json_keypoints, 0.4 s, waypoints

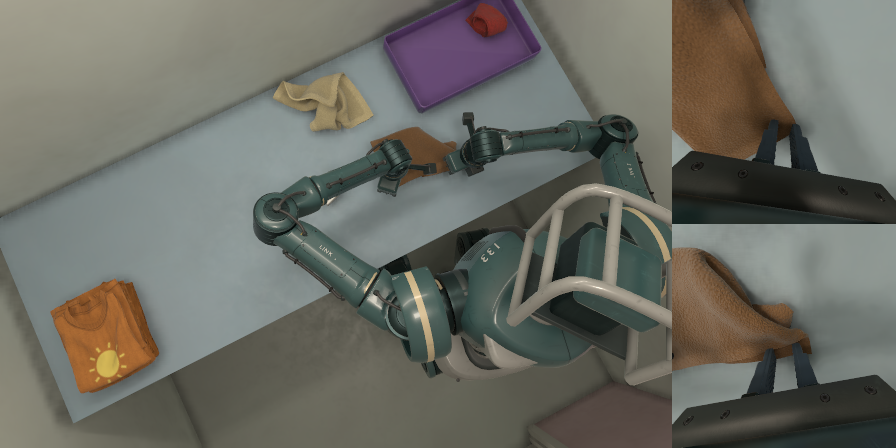R 361 -43 820, 8 3 -100, 14 -99 -2, 24. L 360 132 818, -6 -9 -99, -84 54 0, 18. Base. Camera 129 351 2061, 13 -4 -99, -25 -97 0
{"right": {"points": [350.9, -46.4, 940.0, 357.7, -21.1, 820.9, 363.8, -64.6, 820.1]}, "left": {"points": [366.8, 142.5, 937.8, 344.3, 142.1, 818.5, 375.9, 121.8, 818.5]}, "base": [0.0, 0.0, 0.000]}

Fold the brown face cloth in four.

{"right": {"points": [352.0, -46.6, 937.8, 358.0, -24.7, 818.4, 363.4, -62.8, 817.9]}, "left": {"points": [366.6, 142.6, 934.9, 345.2, 141.8, 815.7, 373.1, 123.7, 815.4]}}
